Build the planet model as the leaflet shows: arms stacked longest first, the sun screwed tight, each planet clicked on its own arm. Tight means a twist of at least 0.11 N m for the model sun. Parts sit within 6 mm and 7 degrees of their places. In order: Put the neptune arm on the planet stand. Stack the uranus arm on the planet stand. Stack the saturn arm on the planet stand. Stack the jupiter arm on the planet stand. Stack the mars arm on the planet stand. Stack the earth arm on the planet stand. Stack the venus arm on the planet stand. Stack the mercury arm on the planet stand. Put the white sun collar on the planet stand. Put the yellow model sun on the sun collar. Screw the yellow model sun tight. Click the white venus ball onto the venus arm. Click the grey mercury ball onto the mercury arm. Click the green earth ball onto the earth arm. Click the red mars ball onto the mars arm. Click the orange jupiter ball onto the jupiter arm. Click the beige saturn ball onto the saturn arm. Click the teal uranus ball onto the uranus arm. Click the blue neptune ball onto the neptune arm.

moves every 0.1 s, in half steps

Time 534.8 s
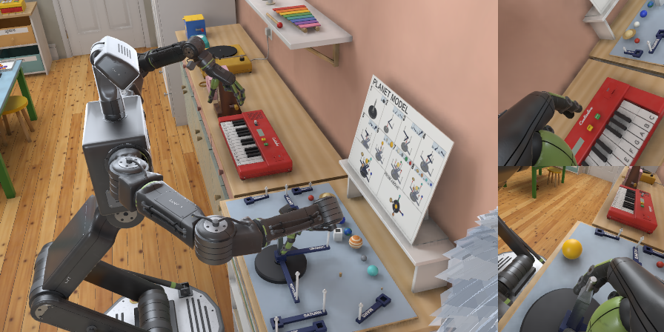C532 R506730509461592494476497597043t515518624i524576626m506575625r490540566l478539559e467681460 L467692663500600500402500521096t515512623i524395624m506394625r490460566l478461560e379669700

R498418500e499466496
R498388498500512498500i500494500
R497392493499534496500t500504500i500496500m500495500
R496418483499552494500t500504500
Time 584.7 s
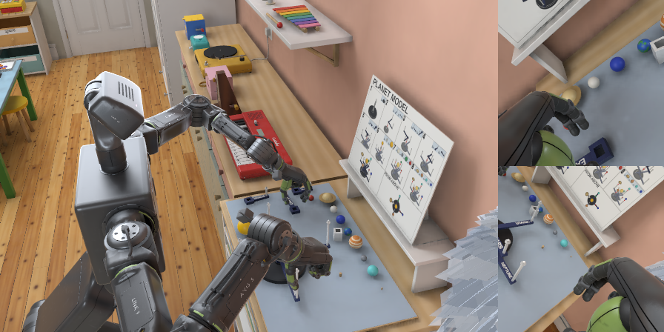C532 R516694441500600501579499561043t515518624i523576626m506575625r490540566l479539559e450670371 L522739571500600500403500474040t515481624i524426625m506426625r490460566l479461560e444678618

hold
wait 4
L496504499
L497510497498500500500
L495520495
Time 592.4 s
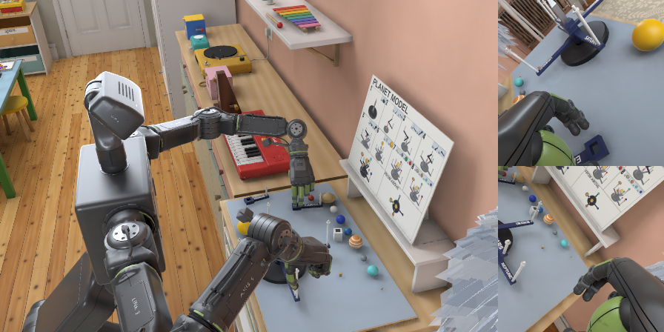C532 R516694441500600501579499561043t515518624i523576626m506575625r490540566l479539559e451670371 L524741575500600500496500600040t515481625i524426626m507425626r490460566l479461560e453687610

L498528500500500502500
L498524500
L498514502
L498508502
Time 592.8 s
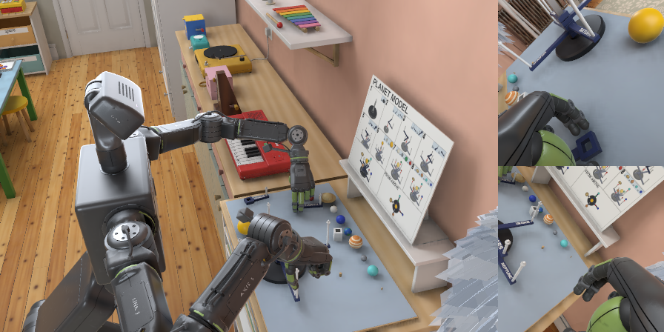C532 R516694441500600501579499561043t515518624i523576626m506575625r490540566l479539559e451670371 L524746575499600500496500600040t515481625i524426626m507425626r490460566l479461560e454690609

hold
hold
L498500500
L498502500m499500500
hold
Lm499499500
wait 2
L498500502500498500500t500494500i500506500m501505500
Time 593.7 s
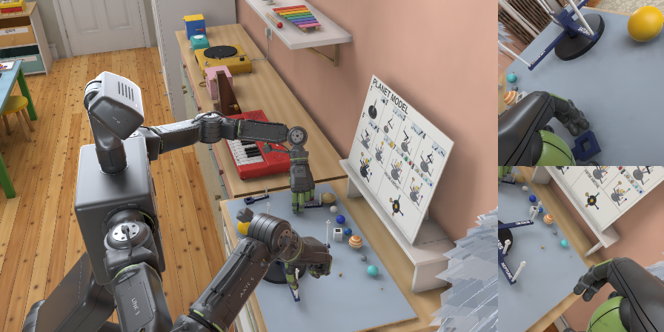C532 R516694441500600501579499561043t515518624i523576626m506575625r490540566l479539559e451670371 L524747575499600500496500600040t515481625i524426626m506426625r490460566l479461560e454690608

hold
L498498502i500506500
Lt500494500i500506500m500505500
Lt500494500i500506500m500505500
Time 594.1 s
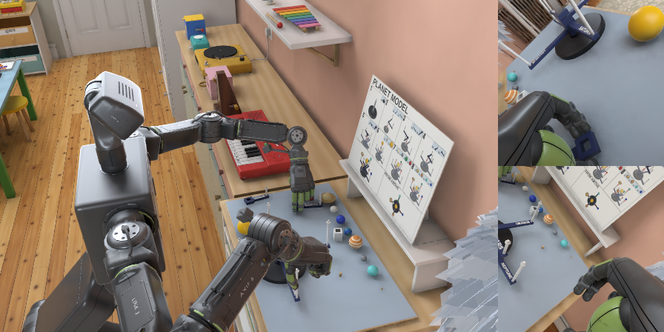C532 R516694441500600501579499561043t515518624i523576626m506575625r490540566l479539559e451670371 L524747575499600500495500600030t515477625i524432626m507431625r490460566l479461560e454690609

Lt500494500i500506500m500505500
Lt500495499m500505500
L498500500m500501499
Lt501485496i499506498m499505498r500500498l500500498
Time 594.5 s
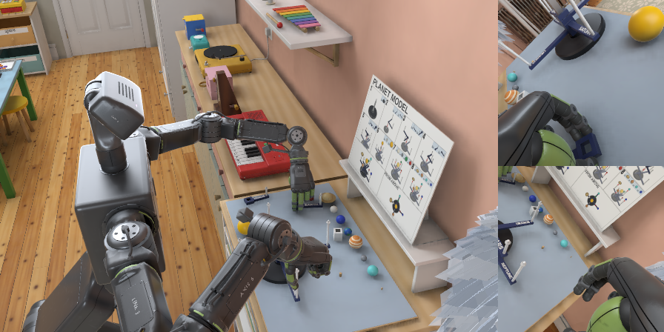C532 R516694441500600501579499561043t515518624i523576626m506575625r490540566l479539559e451670371 L524747575499600500495500600025t515476625i524436626m507435626r490460566l479461560e454690609

L498498500t502476493i498511496m499509496r500500497l500500497
L498490502t503470490i497514495m499512495
L498480502t503472490r500500497l501500497
L498474502m500512495r500500497
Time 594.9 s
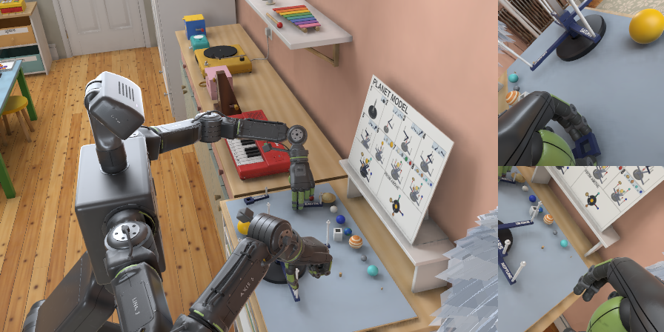C532 R516694441500600501579499561043t515518624i523576626m506575625r490540566l479539559e451670371 L524745575499600500495500600022t515473625i523436626m506435625r490460563l479461557e454689609

L498476502t503473491l501499498
L500484502i498515495r500500497l500500498
L500492500
L498496500500502500500r500499497l500500498
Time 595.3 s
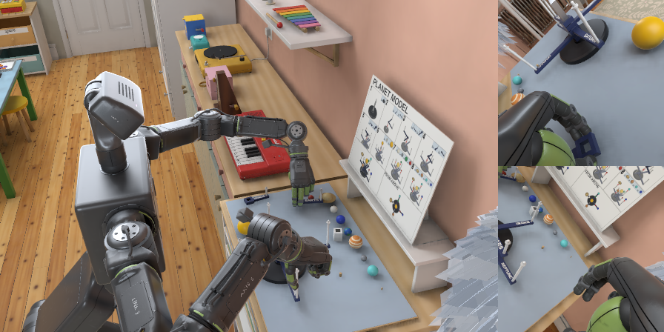C532 R516694441500600501579499561043t515518624i523576626m506575625r490540566l479539559e451670371 L524742575499600500495500600022t515473625i523436626m507435625r490460560l479460554e454688609

hold
hold
L498464502r500499498l500499498
L498428500500498500500e496466509
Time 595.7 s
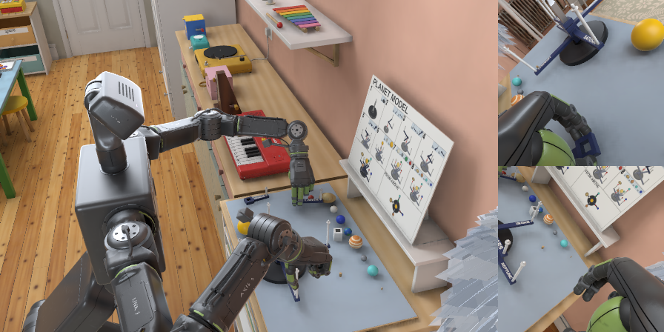C532 R516694441500600501579499561043t515518624i523576626m506575625r490540566l479539559e451670371 L523739575499600500496500600022t515473625i523436626m507435625r490459558l479460553e454687610

L497398495500496498500e499450512
L493386484500494500500r500499499l500499499e498446510
L488384461500490500500
L481396437500490500500
